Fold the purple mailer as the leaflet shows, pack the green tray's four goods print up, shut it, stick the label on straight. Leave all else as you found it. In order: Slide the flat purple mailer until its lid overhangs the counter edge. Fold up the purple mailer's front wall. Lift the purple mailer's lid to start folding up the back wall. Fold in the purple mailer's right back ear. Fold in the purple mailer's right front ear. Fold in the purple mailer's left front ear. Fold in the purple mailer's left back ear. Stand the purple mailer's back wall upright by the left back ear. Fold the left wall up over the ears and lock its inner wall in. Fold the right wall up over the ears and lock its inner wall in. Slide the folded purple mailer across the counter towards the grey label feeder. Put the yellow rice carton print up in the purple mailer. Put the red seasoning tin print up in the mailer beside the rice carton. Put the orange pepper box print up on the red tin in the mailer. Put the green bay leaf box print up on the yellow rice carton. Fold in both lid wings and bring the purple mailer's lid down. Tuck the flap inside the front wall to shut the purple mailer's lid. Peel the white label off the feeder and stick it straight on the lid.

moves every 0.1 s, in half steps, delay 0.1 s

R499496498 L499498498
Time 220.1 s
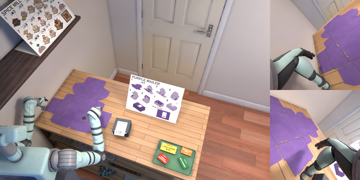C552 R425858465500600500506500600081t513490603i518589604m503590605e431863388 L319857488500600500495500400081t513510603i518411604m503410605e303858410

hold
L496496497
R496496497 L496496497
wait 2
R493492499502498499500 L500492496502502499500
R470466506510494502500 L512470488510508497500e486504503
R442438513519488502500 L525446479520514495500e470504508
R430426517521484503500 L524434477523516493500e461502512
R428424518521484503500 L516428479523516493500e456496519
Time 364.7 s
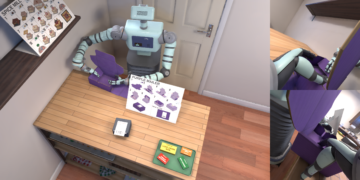C552 R399883589518597514588490453081t513490603i518590604m504592605e382846661 L443873568423510563564510577069t518500604i518418605m504419605e559877587

Ri500499501m499500500
Rt503513501i500492501m500501499
Rt504522502i501483503
Rt504533501i500499500m500499500
Rt503527500i500493501m500485501
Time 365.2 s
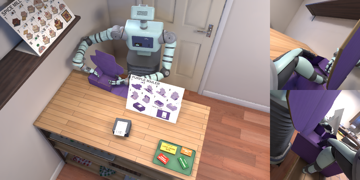C552 R399883589518597514588491453075t515501605i518584605m504592605e382846662 L443873568423510563564510577071t518502604i518418605m504418605e559877587

Ri500484501m500478501
Ri500478502m499481502 Lm496500501
Ri500482501m498483501
Rm498484500
Rm500484499 Lt486502499
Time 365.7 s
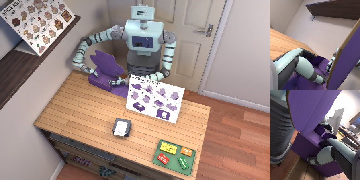C552 R399883589518597514588491453028t518527605i518567607m502568607e382846662 L443873568423510563563511577071t518502604i518418605m503417606e559877587

Ri500495499m501483497 Lm497502500
Ri500493499m502483496
Rm502482494
Rm501482493 Lt486501498
Ri500497499m501486495 Lm497502499
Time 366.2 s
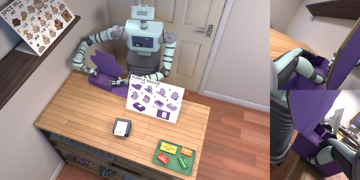C552 R399883589518597514588491453013t518528605i518557606m504549605e382846662 L443873568423510563563511577072t518503605i518418605m503418606e559877587

Ri499485497m501484492
Rm501484491
Rm501483489 Lm497500500
Rt498502499i500493498m501483487
Rt497505498i500491497m501483487
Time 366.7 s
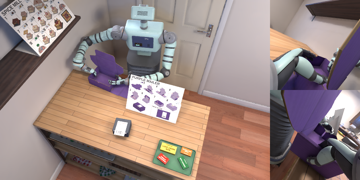C552 R399883589518597514588491453006t518526605i517545604m504544604e382846661 L443873568423510563563510577070t517501604i518418605m503420605e559877587

Rt497507497i500490496 Lm497499500
Rt496510496i499489495m501484487 Lt486503498
Rt496514496m501485488
hold
hold
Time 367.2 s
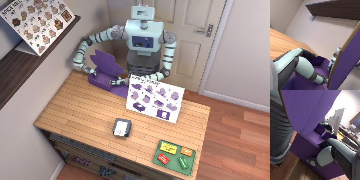C552 R399883589518597515588491453004t516524605i518541603m504541602e382846661 L443873568423510563563510577070t517501604i518418605m503419605e559877587

R496502502 L501508502t486507498i500497500m497496500
R496508502496502497500 L501506502m497495500
R496510504t496505500i499500500m500502501 L501504502m497495500
R496514504498500496500t495509499i498501499m500503502 L501502502m498496500
R496516504t495512498m500503502
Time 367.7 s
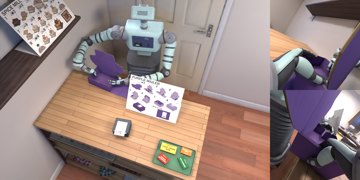C552 R399885589519597513588489453006t514524605i518543604m504543602e383847662 L443873568423510563563510577077t515505604i518415605m502415605e559877586

R499512503t497515497i498498498 Lt488503498
R501510502t499515496i500494497m501497499 Lt488502498m500499500
R503512501t500514495i501490496m501493497
R504512498
R503516501 Lm500500499
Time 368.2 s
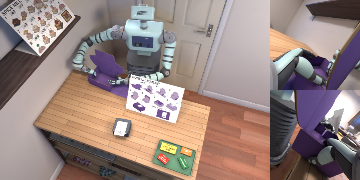C552 R398887589520597513588488453004t512528605i517545604m505545604e383848662 L443872568423510563563510577079t514506604i518415605m502414606e559877586

R503518501 Lm501501499
R503518501t498501499i500496499m499497498
Rt498503499i499494499m498495497 Lt490501498
R501512502i499492499m499493496
Rt500508497i499490497m500492495
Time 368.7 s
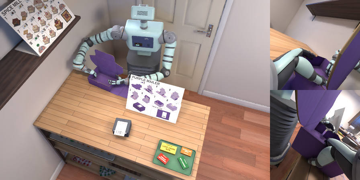C552 R399888589520597512588488453006t512525605i518544604m503544603e384850662 L443873568423510563563510577078t514505604i518415605m503415605e559877586

Rt500511497i499488496m501491495 Lm500501501
Rt501514496i499488494m502491495 Lt491502499
hold
R499512503 Lt492502499
R497514504
R497516504t500507499i497502499m502501501
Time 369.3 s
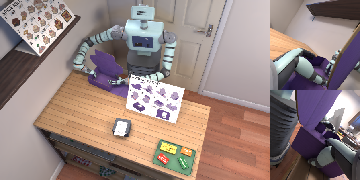C552 R399888589520597512588488453004t512525605i520541604m502541602e384850662 L443873568423510563563510577078t515506604i518415605m504415606e559877586

Rt500510499i498505500
R497518504t501514498i497506500
Rt502516496i497501498m502499499
R500516504t502518495i499497499m502497498 Lt492501498
Rt502518493i501496499m501495496 Lm499501499
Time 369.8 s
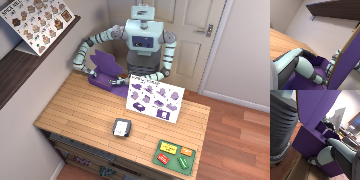C552 R399889589518598512588489454006t513527606i516546604m504544604e384850662 L443873568423509563563510577078t515506604i518415605m504415606e559877586

Rt500508498i502503502m498503502 Lt492501498
R500512504t501519493i501499499m498499500
R500508504t502529488i500492496m498495499 L499500503500500500500t493502499
R498504505503502496500t504533484i499488493m500492496 L499500503502500499500m499499500
R498500505i499489494 L501498502t494501499
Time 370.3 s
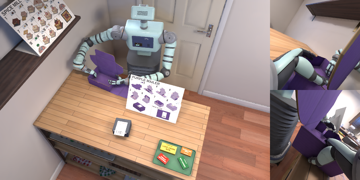C552 R398889589518598512588490454005t513528605i518546603m504545604e384849662 L443873568423510563563509577075t515503604i518415605m503417605e559876586

R498496505 L501498502502500499500t495500499
R498492505502502495500i500488495 L502496504502498499500t496499500
R502490504500496496500m500492495 L509498513502492499500t497498500m500499501
R506492499500488496500 L519500524500486500500e535498494
R510494497501486497500 L523500529501484502500e531510509
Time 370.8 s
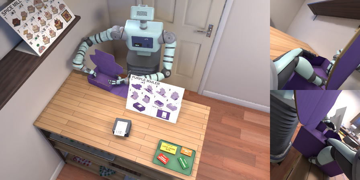C552 R398888590517598514589491455004t513529605i518546604m504545604e383848662 L443872569421510561561507579075t512502604i518415605m503415605e562875583

R510494497501486497500 L522498527501486502500e522524527
R508496498500492496500 L513496518499492503500m499501500e510518520
Lt498501500e502502504
Lm499501500e499496498
Lm500501500e498496496
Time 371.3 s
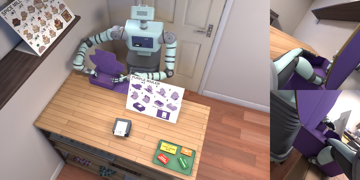C552 R399888589515598515593491465004t513529605i519546604m503545604e383848659 L447872573415509553553508584073t512501604i518415605m503415606e567878587

Le500498496
Le498498496
R504494503 Le499498498
R506492504 Lt499501500e499498498
R506492504 Le499498498
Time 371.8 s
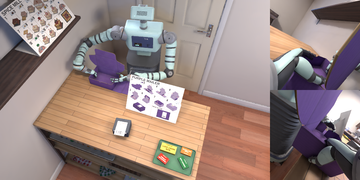C552 R399888589515598515593491465004t513529605i519546604m503545604e383848659 L447872573415509553553508584073t513501604i518415605m503415605e567878587

Le499498498
Lm500500499e499498498
Le499498498
Le499500498
Le499500498
R503496501500500500500t502529487i498489495 L503496501
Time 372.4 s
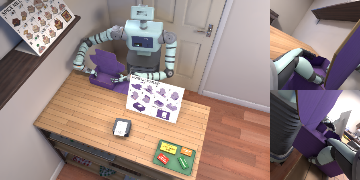C552 R399887589515598516593491464004t513529605i519546604m503545604e383847659 L447872573415509553553508584073t513501605i518415605m503416605e567878587

Rt501514496i499495498m501496498
Rt500499500i501500500m500501500 Lm500500501
Rt500499500i501501500
Rt500499500i500502500m499502500 Lt500501500
Rt500499499i500502500m500502500
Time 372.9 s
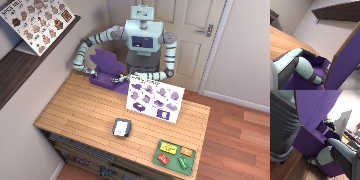C552 R399887589515598516593492465008t513526606i519547604m503546604e383847659 L447872573415509553553508584073t512501605i518415605m503415605e567878587

Rt500497499i500504500m500504500
Rt500491499i500511501m500510501
Rt500487499i499517501m500515501
Rt500485500i499520501m500518501
Rt500489500m501514500
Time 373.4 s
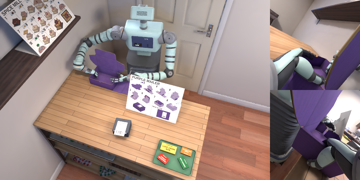C552 R399887589515598516593491464026t513519604i519558605m503556605e383847659 L447872573415509553553508584074t513502605i518415605m503415606e567878587

Ri499506500
hold
hold
Lt501500500
R501474502501500497500
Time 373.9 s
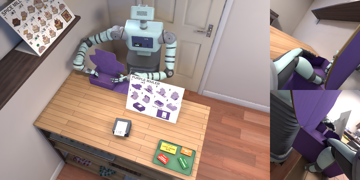C552 R399887589515598516593491464050t513508604i518571605m504570605e383847659 L447872573415509553553508584074t513502605i518415605m503415606e567878587

R501444502 Lt500501500
R504428503 Lt499503500
R504424503 Lt499504500
R506424499
R511430495502502499500
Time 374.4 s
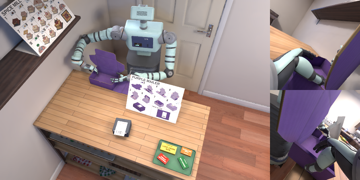C552 R400873589516597516593490464050t513508604i518570605m504570605e380838659 L447872573415509553553508584077t513505605i518415605m503415606e567878587

R526452480505502502500
R546478466510504506500
R550504462512504507500
R546522466510502506500
R530540479505502502500
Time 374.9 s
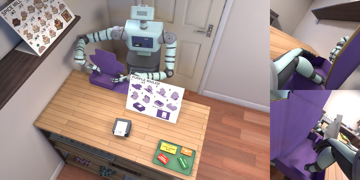C552 R408864583513596523592496462050t513508604i518570605m504570605e378832651 L447872573415509553553508584078t513506605i518415605m503415606e567878587

R513554494
R504560503e513548500
R502560504e514548502
R501558502e513542500
R503554501499500503500
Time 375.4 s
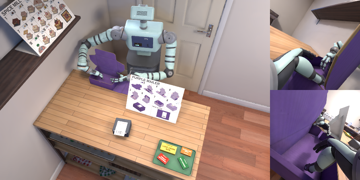C552 R411881580513596525592498461050t513508604i518570605m504570605e381843648 L447872573415509553553508584078t513506605i518415605m503416606e567878587

R503540501
R504522503
R502514504
R502516504 L502498504
R501516502m499501502
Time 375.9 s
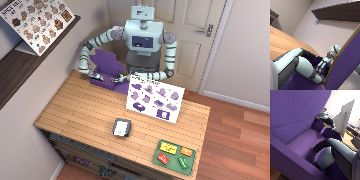C552 R411889580512596524592498461050t513508604i518570605m504570604e383849648 L447872573415509553553508584078t513506605i518415605m503416606e567878587

R499516503m499502502
hold
Rt499502500m498503503
Rm498504503
L501496497t500503499i500497500m500496500
L505484488t499506498i500496499m500495500
Rt498502500m497505504 L514474480
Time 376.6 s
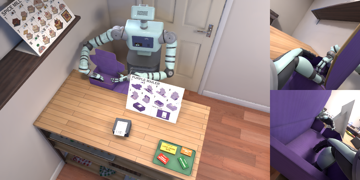C552 R412889579512596524592498461050t514507604i518570605m504569604e384849648 L447872573415509553553508584079t513506605i518414605m503415606e567878586

L532478471t500503499
L543484465
Rt498502501m497506504 L531492476
Rt498503501m497506504
hold
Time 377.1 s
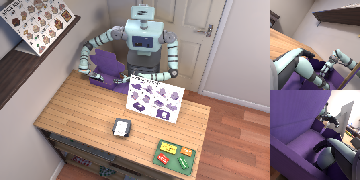C552 R412889580513596523592497461050t513507604i518570605m504569604e384849648 L455868567415509552553508584081t513511603i518411604m503411606e575871579

Rm496508503
Rt499502499i500498500m499503501
Rt500507499i500494500m500499500
Rt501512499i500491500m500497500 L497498499
Rt500512499i500494499 L496498497
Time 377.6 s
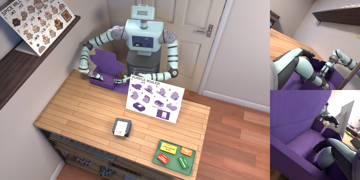C552 R411889580513596523592497461049t513508605i518568605m504569604e384849648 L455868566415509553553508584081t513511603i518411604m503411606e575871579

Rt499509500i500499500m499499501
Rt499506500i500503500
Rt499503500i500505501m499500502
Rt499501500i500504500
Rt499499500i500503500m499501502 L517502507499494498500
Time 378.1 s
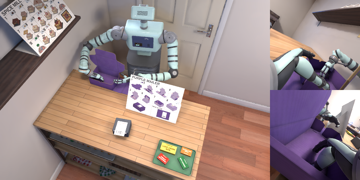C552 R412889579512596524592498461043t514512604i518565605m505569604e384849647 L455868566415509553553508584081t513511603i518411604m503411606e575871578

Ri500502500 L548510516497486495500
Rt498498500 L561524528498482492500
Ri500501500 L545538547503488492500
Ri500501500 L526546556508496494500
R498516505 L510546557509500496500
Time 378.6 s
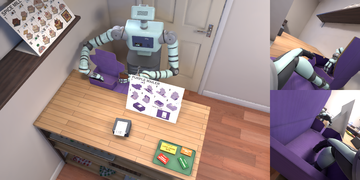C552 R412889579512596524592498461045t514511604i518569605m505568604e384849647 L465872571411513544545506589081t513511603i518411604m503411606e581886600

Rt499498500 L489534546507502496500
L463518525504506498500
L449506514500510500500
Rm499502502 L447500515500512500500
L452498521502514499500
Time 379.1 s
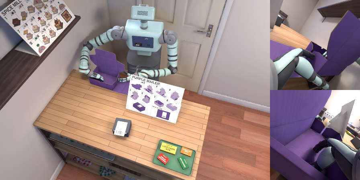C552 R412889579512596524592498461045t514511604i518569605m505568603e384849648 L461881583413513547548500588081t513511603i518411604m503411606e578889606

L461498530500516500500
L473496536500514500500
L486496536499510498500
L494498534499510498500
L496498533500510500500
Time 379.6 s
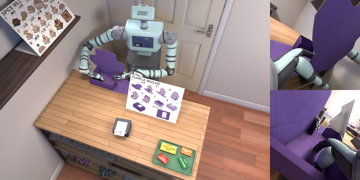C552 R412889579512596524592498461045t514511604i518569605m505568603e384849648 L452881591419513558558500581081t513511603i518411604m503411606e571887601

L499498512
L503498474500494500500
L515498450500486500500
L531500449500482500500
L547496455498482496500
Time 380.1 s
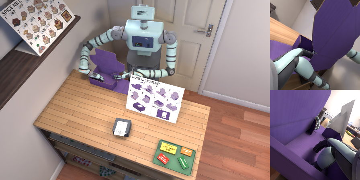C552 R412889579512596524592498461045t514511604i518569605m505568603e384849648 L452881591420513558559500581081t513511603i518411604m503410606e573886600

L560486459496484493500
L569476464494486487500
L573468466489490483500
L555472475490494485500
L524486490
